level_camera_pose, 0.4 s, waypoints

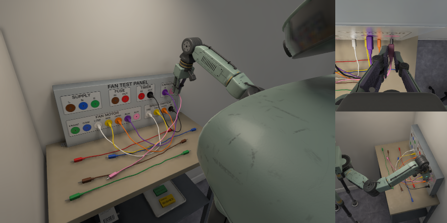R 72 319 869, -17 95 25, 84 1 54, 12. Base. Camera 529, 3 46 89, 100 -7 0
R518580467483595525584501554012 B500500500

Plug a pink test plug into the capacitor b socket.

R517580469484596524584501554000
